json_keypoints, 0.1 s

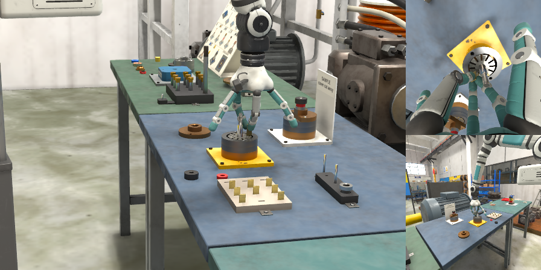R 554 -35 90, 0 0 -100, 21 98 0, 3, tips 0 -8 146, 102 -33 138, 7 8 147, -7 8 148, -101 -33 138. Base. Camera -222 -1446 542, 40 87 -29, 91 -41 2
{"arm": {"points": [553.6, -34.3, 209.6, 551.1, -45.8, 89.7, 555.9, -23.2, 89.6], "thumb": [0.0, -7.9, 146.2], "index": [102.2, -33.3, 137.9], "middle": [6.6, 8.0, 147.1], "ring": [-6.7, 7.8, 148.1], "little": [-101.4, -33.4, 137.7]}, "base": [0.0, 0.0, 0.000]}

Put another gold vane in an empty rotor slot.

{"arm": {"points": [552.3, -34.6, 203.2, 550.2, -44.6, 83.2, 554.4, -25.1, 83.2], "thumb": [0.0, -4.5, 144.6], "index": [102.1, -33.3, 138.0], "middle": [3.7, 5.0, 144.8], "ring": [-3.6, 3.9, 145.7], "little": [-101.5, -33.5, 137.6]}}
